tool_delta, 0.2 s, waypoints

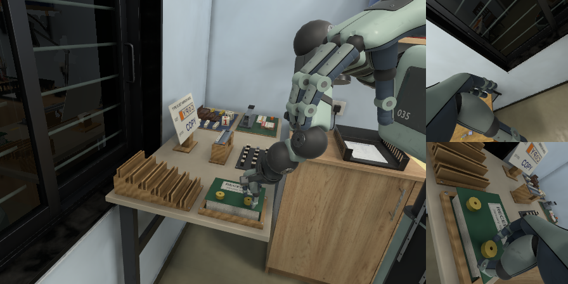R 134 427 606, 0 100 -1, -26 1 96, 21, tips 13 16 104, 13 63 105, 5 37 62, -9 34 55. L 132 71 252, 0 100 0, 99 0 15, 81, tips 13 10 103, 18 -89 104, 3 -89 105, -11 -90 102. Base. Camera 1315, 3 40 92, 100 -8 0

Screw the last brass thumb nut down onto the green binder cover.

R500500499500499392501t500500500i500501500m500500500r500500499 L501500500500500500500 B500500500
